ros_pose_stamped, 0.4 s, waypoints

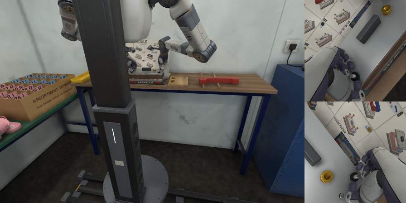R 499 -111 900, -12 -4 -99, 93 34 -13, 17, tips 17 24 106, 17 68 106, 6 43 74, -10 40 67, -21 39 59. L 410 99 901, -12 4 -99, -94 33 12, 17, tips 17 -24 106, 17 -68 107, 6 -44 74, -10 -40 66, -22 -39 60. Base. Camera -680 -310 1234, 87 21 -45, 21 -98 -5
right_pose: {position: {x: 0.4993, y: -0.1105, z: 0.8997}, orientation: {x: -0.572, y: -0.818, z: 0.051, w: 0.038}}
right_gripper: {position: 0.0167}
right_thumb: {thumb_x: 0.0168, thumb_y: 0.0242, thumb_z: 0.1062}
right_index: {index_x: 0.0173, index_y: 0.0685, index_z: 0.1060}
right_middle: {middle_x: 0.0058, middle_y: 0.0435, middle_z: 0.0742}
right_ring: {ring_x: -0.0099, ring_y: 0.0402, ring_z: 0.0665}
right_little: {little_x: -0.0208, little_y: 0.0394, little_z: 0.0592}
left_pose: {position: {x: 0.4096, y: 0.0995, z: 0.9007}, orientation: {x: 0.577, y: -0.815, z: -0.050, w: 0.037}}
left_gripper: {position: 0.0171}
left_thumb: {thumb_x: 0.0169, thumb_y: -0.0239, thumb_z: 0.1064}
left_index: {index_x: 0.0172, index_y: -0.0685, index_z: 0.1067}
left_middle: {middle_x: 0.0060, middle_y: -0.0435, middle_z: 0.0742}
left_ring: {ring_x: -0.0097, ring_y: -0.0401, ring_z: 0.0657}
left_little: {little_x: -0.0215, little_y: -0.0387, little_z: 0.0595}
base: {forward: 0.0000, left: 0.0000, turn_left: 0.000}

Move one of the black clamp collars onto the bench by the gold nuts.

right_pose: {position: {x: 0.4982, y: -0.1112, z: 0.8947}, orientation: {x: -0.571, y: -0.818, z: 0.057, w: 0.041}}
right_gripper: {position: 0.0093}
right_thumb: {thumb_x: 0.0174, thumb_y: 0.0303, thumb_z: 0.1053}
right_index: {index_x: 0.0175, index_y: 0.0638, index_z: 0.1063}
right_middle: {middle_x: 0.0058, middle_y: 0.0434, middle_z: 0.0712}
right_ring: {ring_x: -0.0099, ring_y: 0.0402, ring_z: 0.0635}
right_little: {little_x: -0.0208, little_y: 0.0394, little_z: 0.0562}
left_pose: {position: {x: 0.4091, y: 0.1004, z: 0.8959}, orientation: {x: 0.576, y: -0.815, z: -0.055, w: 0.039}}
left_gripper: {position: 0.0093}
left_thumb: {thumb_x: 0.0178, thumb_y: -0.0303, thumb_z: 0.1045}
left_index: {index_x: 0.0184, index_y: -0.0637, index_z: 0.1059}
left_middle: {middle_x: 0.0060, middle_y: -0.0435, middle_z: 0.0712}
left_ring: {ring_x: -0.0098, ring_y: -0.0401, ring_z: 0.0627}
left_little: {little_x: -0.0205, little_y: -0.0387, little_z: 0.0565}
base: {forward: 0.0001, left: 0.0000, turn_left: 0.000}
